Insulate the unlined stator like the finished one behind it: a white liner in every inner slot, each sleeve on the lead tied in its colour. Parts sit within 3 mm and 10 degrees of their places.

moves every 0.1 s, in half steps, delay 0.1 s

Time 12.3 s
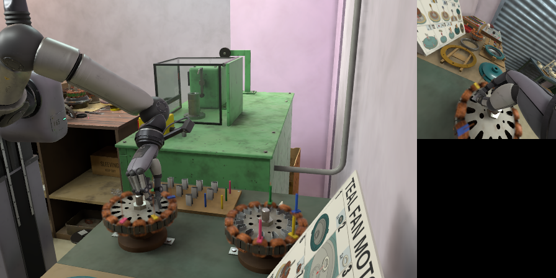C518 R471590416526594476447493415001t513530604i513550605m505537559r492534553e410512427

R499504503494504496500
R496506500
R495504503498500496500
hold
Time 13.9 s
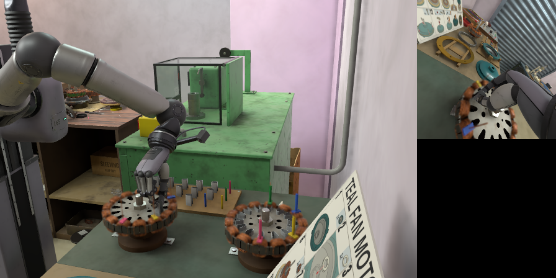C518 R472592416508598481447489416001t513530604i513550605m505537559r492534553e416516431

R499504503
R501508502
R501512502
R500512500
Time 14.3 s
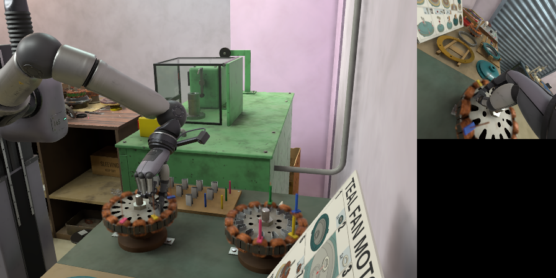C518 R472593416508598481446488416001t513530604i513550605m505537559r492534553e417517431

R498508501
R498504501
hold
hold
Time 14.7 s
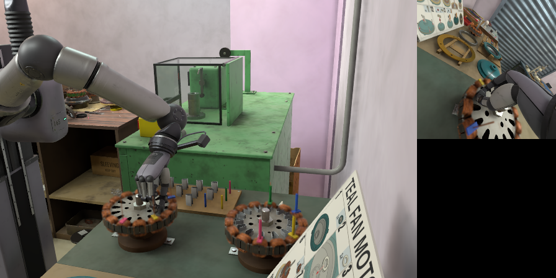C518 R472595416508598481446488416001t513530604i513550605m505537559r492534553e417518431

R499498503
Rt501502500r500501499
Rt500501500i500499500r500500499
R499500503t500499500i500501500r500499500
Rt500498500i500502500r500499501
Rt500497500i500503500r500500501
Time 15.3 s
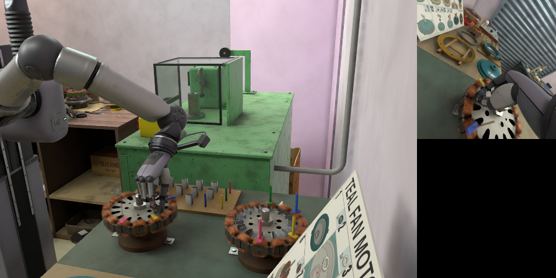C518 R472595416508598481446489416002t513529604i513550606m505537559r492534552e418518431

Rt500496500i500504500
Rt500493500i499508500m500500501r500500501
R498488501t500493500m500500502
R499470503500498500500t500493500r500500502
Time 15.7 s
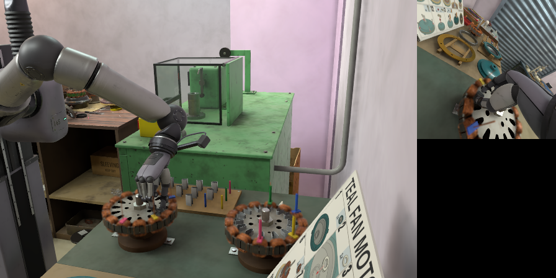C518 R472595416508598481446489416009t513524604i513556606m505537560r492534554e418518431

R497442515500496500500t500496500m500500502
R491416536501494497500t500499500
R485412571503490496500
R478426610505484497500
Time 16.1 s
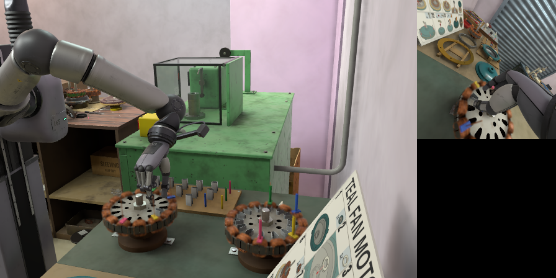C518 R472588418509598482448489415016t513519604i512559606m505537562r492534555e415514431

R472456638507480496500
R469486653508478498500i500499500
R471522648510478497500
R474556633508480498500
